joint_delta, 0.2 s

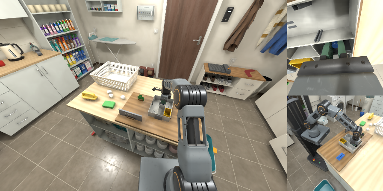R joints -4 43 81 0 56 111, 597 34 65, 0 0 -100, 96 -29 0, 17. Torso joints 503. Base. Camera 22 172 675, 72 4 -69, 6 -100 0

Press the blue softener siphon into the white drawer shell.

R500503495500506500513 B500500500
